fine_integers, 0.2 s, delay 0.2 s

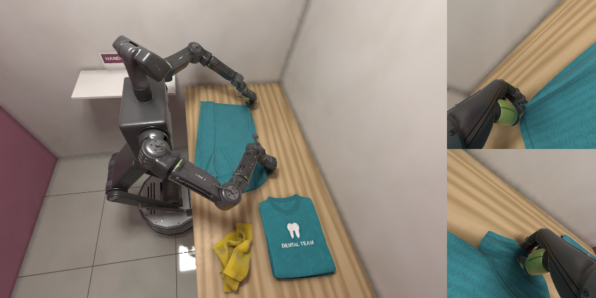R 582 -164 17, 1 -1 -100, 98 -21 1, 0, tips 14 47 120, 20 60 125, 4 58 124, -13 55 122, -28 57 109. L 606 311 22, 0 0 -100, -98 21 0, 0, tips 14 -48 121, 24 -57 125, 3 -58 126, -13 -52 122, -27 -54 109. Base. Camera 168 -668 1020, 16 54 -82, 98 -19 7
58174,-16408,1696,24292,19727,64,0,1448,4727,12046,2022,6001,12494,403,5836,12383,-1269,5501,12171,-2787,5705,10946,60594,31119,2158,19679,-24467,1,0,1358,-4843,12057,2369,-5677,12500,309,-5805,12560,-1259,-5194,12179,-2731,-5417,10879,0,0,0

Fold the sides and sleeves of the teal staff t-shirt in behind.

59839,-16644,3116,24181,19627,321,0,2061,7699,10123,1959,3792,11562,450,4879,11958,-1271,5550,12174,-2773,5755,10946,62192,30945,3381,19726,-24549,125,48,2068,-7871,10138,1955,-3527,11473,452,-4552,11928,-1258,-5180,12176,-2706,-5501,10880,10,1,1
